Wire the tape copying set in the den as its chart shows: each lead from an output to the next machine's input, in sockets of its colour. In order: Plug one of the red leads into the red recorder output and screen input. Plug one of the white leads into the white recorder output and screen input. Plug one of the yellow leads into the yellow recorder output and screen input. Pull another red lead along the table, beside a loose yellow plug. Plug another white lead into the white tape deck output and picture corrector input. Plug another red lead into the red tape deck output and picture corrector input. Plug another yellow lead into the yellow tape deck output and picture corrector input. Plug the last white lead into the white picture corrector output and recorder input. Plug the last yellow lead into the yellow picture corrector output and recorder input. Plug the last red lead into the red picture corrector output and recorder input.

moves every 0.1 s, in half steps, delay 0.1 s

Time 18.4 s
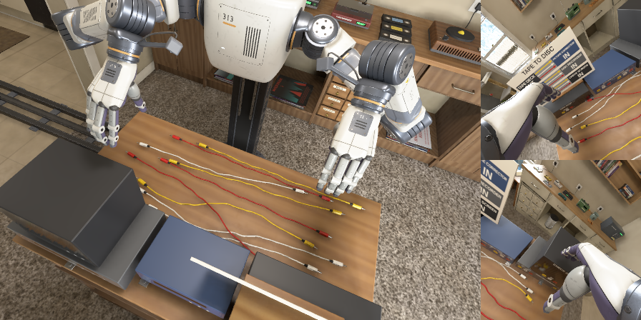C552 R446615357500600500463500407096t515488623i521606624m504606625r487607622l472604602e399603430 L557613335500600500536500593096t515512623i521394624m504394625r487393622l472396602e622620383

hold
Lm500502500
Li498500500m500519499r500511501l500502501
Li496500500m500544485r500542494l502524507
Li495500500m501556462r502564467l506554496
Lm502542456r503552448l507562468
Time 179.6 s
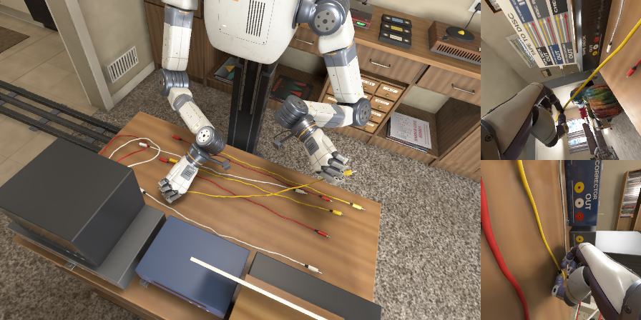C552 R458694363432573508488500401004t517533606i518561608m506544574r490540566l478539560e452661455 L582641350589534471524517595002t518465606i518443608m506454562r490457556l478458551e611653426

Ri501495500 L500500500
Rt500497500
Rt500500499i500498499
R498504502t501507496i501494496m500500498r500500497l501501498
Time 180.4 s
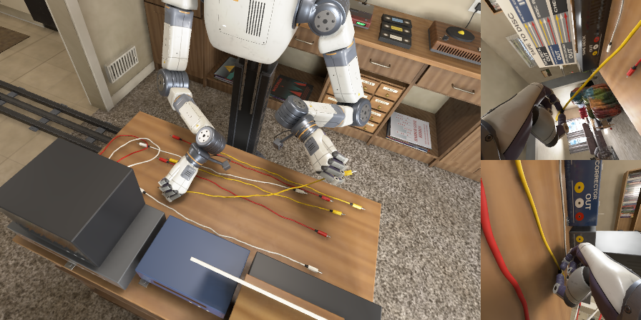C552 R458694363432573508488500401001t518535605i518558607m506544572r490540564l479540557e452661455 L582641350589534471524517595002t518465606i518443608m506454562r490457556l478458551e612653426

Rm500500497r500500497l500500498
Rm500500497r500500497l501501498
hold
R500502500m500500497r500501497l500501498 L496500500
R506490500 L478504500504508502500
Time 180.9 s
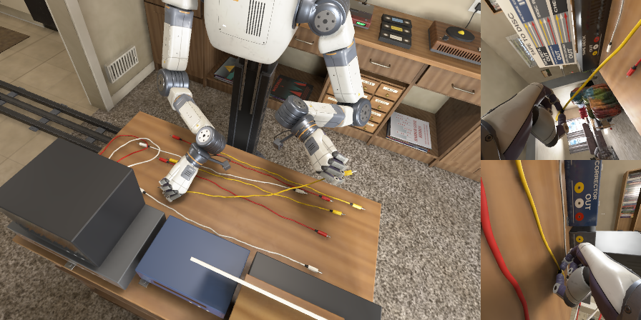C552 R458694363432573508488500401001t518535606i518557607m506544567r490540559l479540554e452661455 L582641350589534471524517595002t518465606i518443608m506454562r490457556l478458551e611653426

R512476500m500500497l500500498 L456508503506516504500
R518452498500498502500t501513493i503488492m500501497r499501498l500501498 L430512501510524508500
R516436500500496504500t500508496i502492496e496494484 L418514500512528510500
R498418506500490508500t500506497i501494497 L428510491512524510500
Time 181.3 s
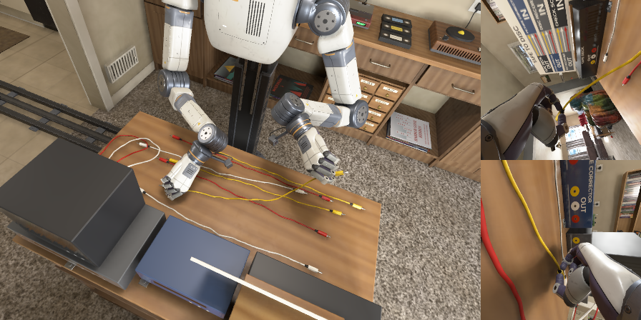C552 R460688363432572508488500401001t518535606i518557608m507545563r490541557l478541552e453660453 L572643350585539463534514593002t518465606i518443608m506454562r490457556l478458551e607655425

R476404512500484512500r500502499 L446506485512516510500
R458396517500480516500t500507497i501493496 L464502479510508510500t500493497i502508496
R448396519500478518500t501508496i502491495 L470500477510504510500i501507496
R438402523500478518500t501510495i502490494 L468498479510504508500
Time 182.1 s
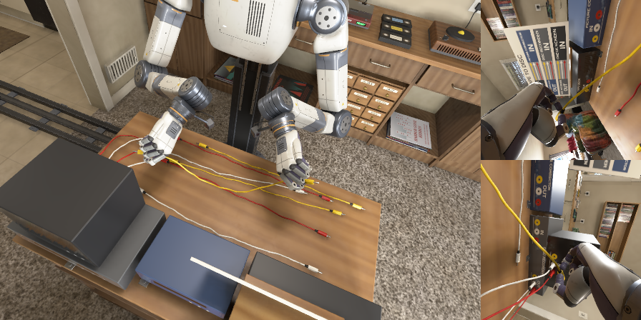C552 R443655369420559491511500401001t518535606i518557608m506545563r490543556l478542551e431656457 L554645344574552458546506589002t518466606i518443608m506454562r490457556l478458551e593659417

R389490548500494504500t500506497i501494496e414474582 L382498522506524502500
R391492548500496502500e416466586 L382498524504526502500
R389492548500496502500 L382502524506526502500
R389492548500496504500 L384500522506526504500
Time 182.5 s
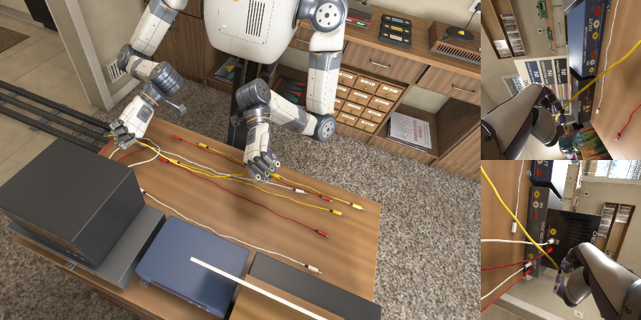C552 R422652378418556487515500401001t518535606i518557608m506545563r490543556l478542551e414651472 L531645347566555449559503581002t518466606i518443608m506454562r490457556l478458551e579660414

R391492548500496504500 L384500522506524502500e428498487
R391492548498496504500 L384500522506526502500
R391492548498496502500 L382500524506526502500
R397496546500492502500 L384500524506528504500t500492496
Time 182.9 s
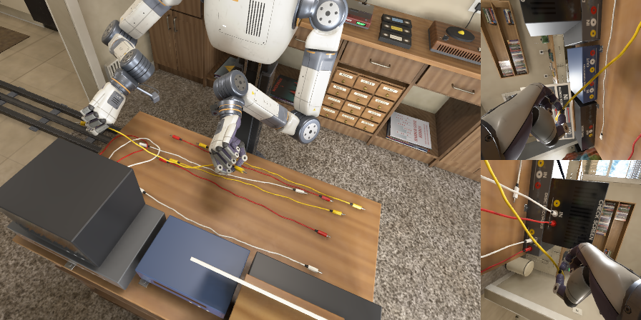C552 R398650388417554484518500402002t518535606i518557608m506545563r490543556l478542551e397636494 L505645351555559440573501568002t518466606i518443608m506454562r490457556l478458551e561660411

R407500540502490502500 L384502524506530504500t500493496
R440512523502482500500 L392508522506534506500
R476526506504474498500 L402512522506538508500t501491495i502509495m500501501e476492492
R514540490508464496500 L418518520506540510500t501489495i502510494e504488474
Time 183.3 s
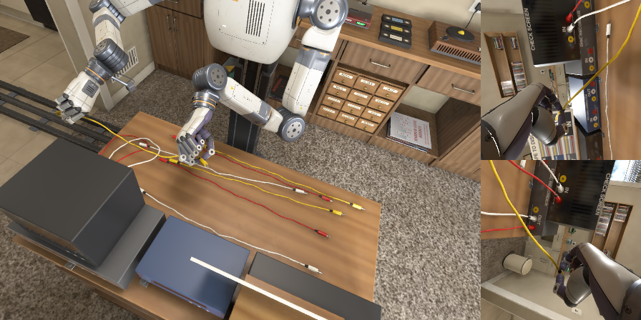C552 R383651394419554478527501404002t518535606i518557608m506545563r490543556l478542551e390621507 L483646356540562433586500552002t518466606i518443608m506454562r490457556l478458551e551658411

R534546479510462496500 L430520517508540510500t501488494i503512493e517488466
R545548473510460494500 L438522515508540512500t501486493i503513492
R547550471510460494500t500508496i501492496 L436522515508542512500t501485491i503514490
R545548471510460494500t501509495i502491495 L438522513508542510500
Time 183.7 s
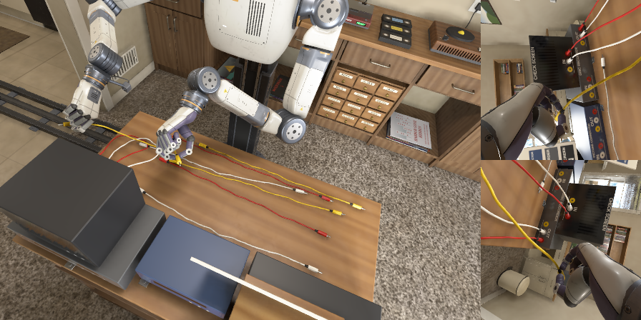C552 R390660390428558462551506414002t518535606i518557608m506545563r490543556l478542551e388618506 L468650359517567428596504527001t517465606i518443608m506455563r490457556l478458551e553657406

R545548469510460494500t501511495i502489494 L440522511510542510500t502484491i504515490
R543546469512462494500t501512493i503488492 L444526507512540510500i503515490
R541546469514462494500t501514492i503486491 L446528505514540510500
R537542469514464494500 L450532501516538510500
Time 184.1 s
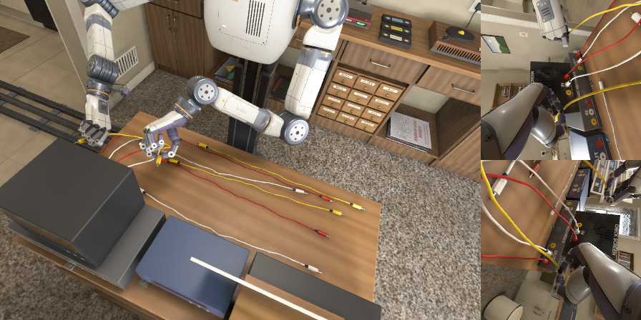C552 R399669384442564449571510430001t517535606i518557608m506545563r490543556l478542551e386617499 L455654362494572431600509501001t517465606i518443608m506455563r490457556l478458551e554655403

R533542467516466492500t501516492i503485491 L452534499518538508500
R531540465516468492500 L454538495520538508500
R531540465516470494500 L456538493520538508500
R529542463516472496500 L460540487520534508500
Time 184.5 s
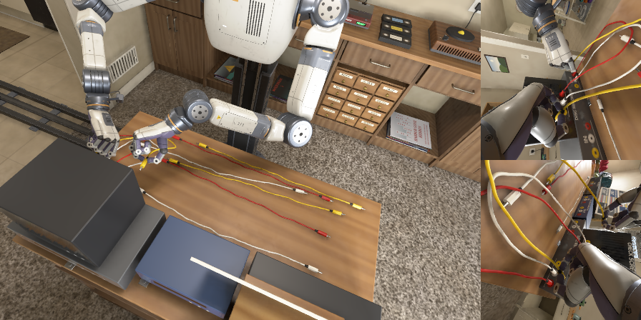C552 R406678377457571445585512449001t516535606i519557609m506545563r490543556l478542551e385616488 L444661362475579444596515478001t517465606i518443608m506455563r490457556l478458551e555651396

R529544461514476496500t502513493i502486491 L464538483518530506500
R521540462508484496500t502511494i502487492 L476532476512518504500
R515536468t502506497i501491495 L486526476
R508520482502498500500i501492495 L494516484t502486492i503514491
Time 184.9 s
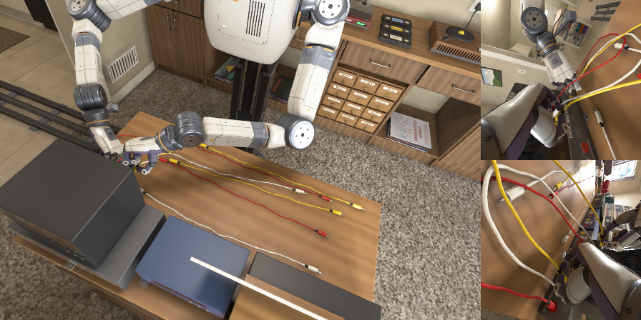C552 R411685370466576445591514462001t516535606i519557609m506545563r490543556l478542551e386618479 L438668360465583457591520464001t517465606i518443608m506455563r490457556l478458551e553647391

R504508494t502508496 Lt501491495i502510494m500499499
R500500500t501508496 Lt501493497i502508496
hold
hold
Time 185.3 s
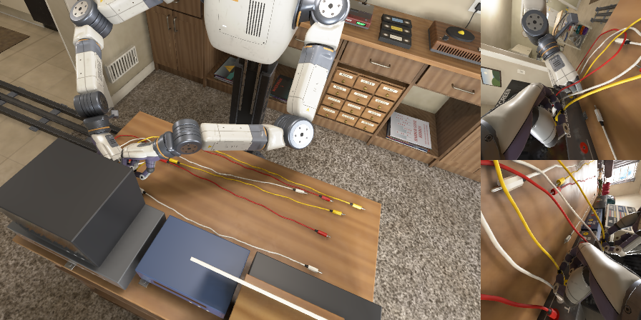C552 R412688368466577446592514463001t518535607i518557608m506545563r490543556l478542551e387620476 L437670358464583457591521464001t517465606i518443608m506455562r490457556l478458551e552646391

hold
hold
Re508516506
Re516534514
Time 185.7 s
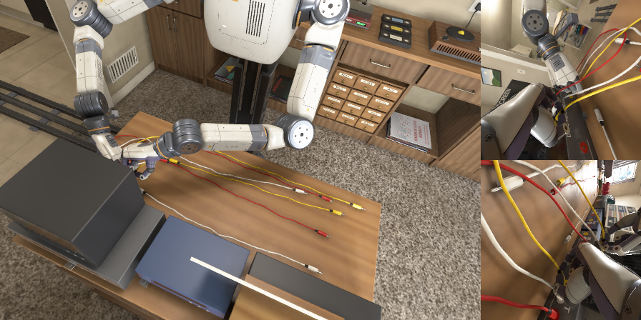C552 R412688368466577446592514463001t518535607i518557608m506545563r490543556l478542551e388621476 L437670358464583457591521464001t517465607i520443608m506454562r490457556l478458551e552646391

Re526548518
Re530552517
Re534554515
Re538556513
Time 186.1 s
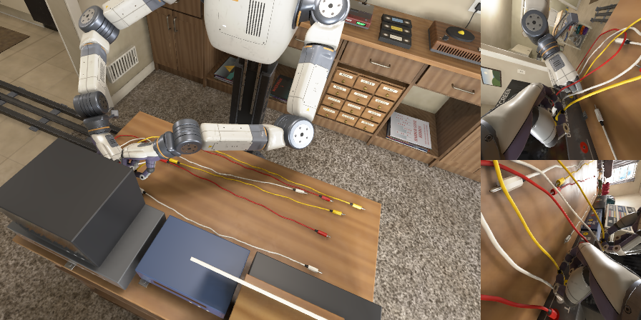C552 R412688368466577446592514463001t518535607i518557608m506545563r490543556l478542551e392628479 L437670358464583457591521464001t517465607i520443608m506454562r490457556l478458551e552646391

Re542556511
Re548556509
Re552558505
Re556556501
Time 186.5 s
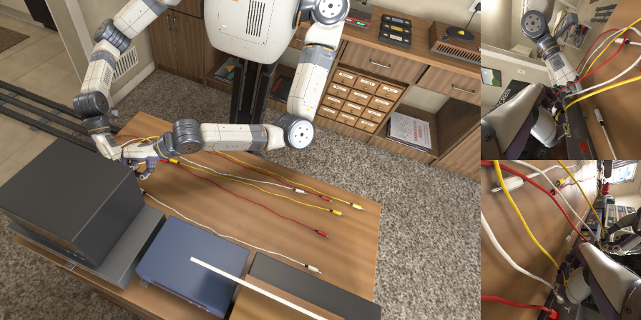C552 R412688368466577445592514463001t518535607i518557608m506545563r490543556l478542551e402642481 L437670358464583457591521464001t517465607i520443608m506454562r490457556l478458551e552646391

Re562556497
Re566552493
Re558544491
Ri502491495
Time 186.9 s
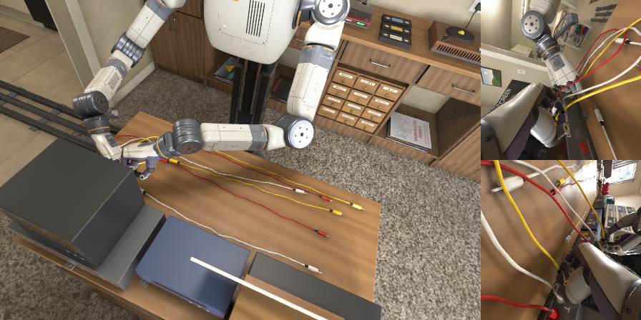C552 R412688368466577445592514463001t518535607i518557608m506545563r490543556l478542551e411650481 L437670358464583457591521464001t517465607i520443608m506454562r490457556l478458551e552646391

R500500500i502492496
hold
hold
hold
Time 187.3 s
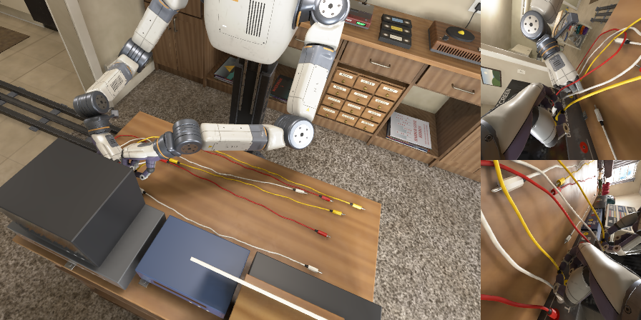C552 R412688368466577446592514463001t518535606i519557609m506545563r490543556l478542551e415653480 L437670358464583457591521464001t517465607i520443608m506454562r490457556l478458551e552646391

R498498492 L498500492
R494496486 L494498486
R492496482 L492498482t502492496
R492498482 L494500482
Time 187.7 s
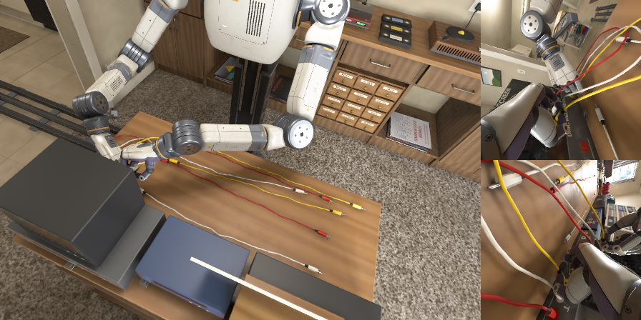C552 R411688367466577446592514463001t518535606i520557609m506545563r490543556l478542551e415652479 L436669357464583457591521464001t517465607i520443608m506454562r490457556l478458551e552645390

R494498486 L496500486
R498500490 L496500490
L498498496
hold
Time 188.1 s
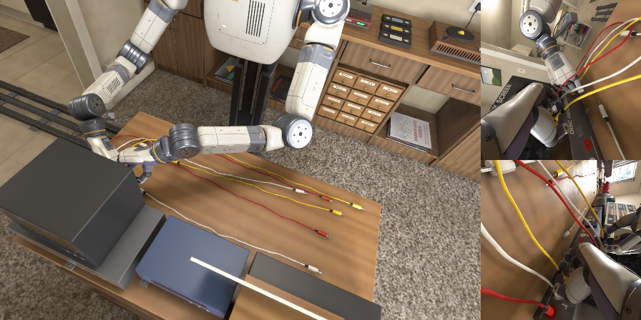C552 R410687364466577446592514463001t518535606i520557609m506545563r490543556l478542551e415652476 L435669354464583457591521464001t518465607i520443608m506454562r490457556l478458551e550644389

R498500500
hold
hold
R498500496 L498502496
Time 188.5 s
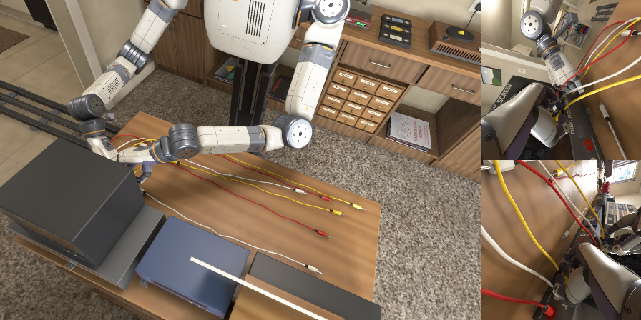C552 R410687364466577446592514463001t517535606i520557609m506545563r490543556l478542551e415652476 L435669354464583457591521464001t518465607i520443608m506454562r490457556l478458551e550644389

R498500494 L496502494
hold
hold
Rt501509495i500491494 Li500508495
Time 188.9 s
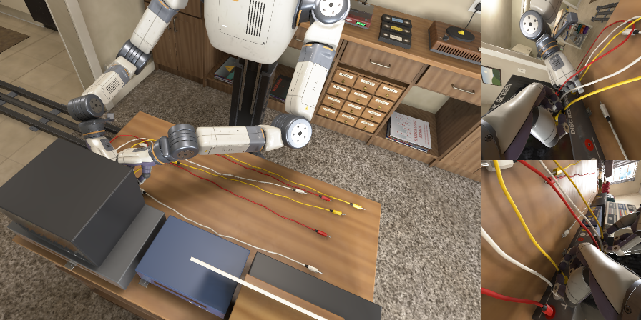C552 R410687363466577446592514463001t517535606i520557609m506545563r490543556l478542551e415652475 L435669353464583457591521464001t519465606i520443608m506454562r490457556l478458551e550644389

Rt501511494i501489493
Rt502513493i502488492 Lt501490495i501510494m500501501
Rt502511495i503489494 Lt502488494
R498502494t502513493i503487492 L500502496t502486493i503513492
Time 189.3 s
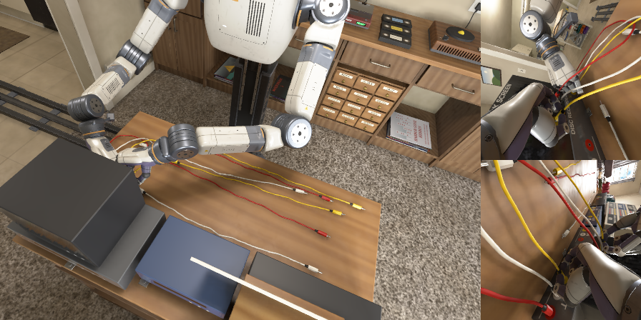C552 R410687363466577445592514463001t517535606i519557609m506545563r490543556l478542551e415652475 L435669353464583457591521464001t519466607i518443608m506455562r490457556l478458551e550644389

R496502488t501509496i499491495 L500502494t502484492i503514491
R498502486t501508496 Lt502484491i503515490
Rt501510495i502490494 L498502494
Rt501512494i502488493 L498502494i503515490
